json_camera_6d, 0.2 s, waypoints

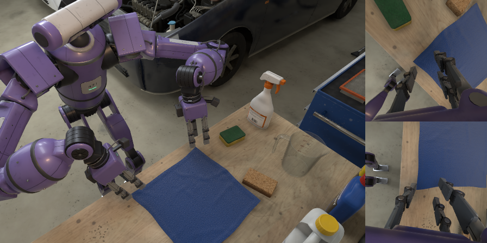R -172 202 818, 36 59 72, 51 52 -68, 50. L 54 56 947, 13 81 57, 23 53 -81, 50. Camera 831, 0 -69 -72
{"right": {"position": [-0.172, 0.202, 0.818], "rotation": [0.782, -0.613, 0.112, 0.508, 0.522, -0.685], "gripper": 0.050}, "left": {"position": [0.054, 0.056, 0.947], "rotation": [0.964, -0.239, 0.116, 0.229, 0.533, -0.814], "gripper": 0.050}}

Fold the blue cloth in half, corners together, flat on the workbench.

{"right": {"position": [-0.167, 0.204, 0.828], "rotation": [0.783, -0.597, 0.176, 0.545, 0.520, -0.658], "gripper": 0.050}, "left": {"position": [0.047, 0.068, 0.954], "rotation": [0.923, -0.307, 0.230, 0.369, 0.548, -0.751], "gripper": 0.050}}
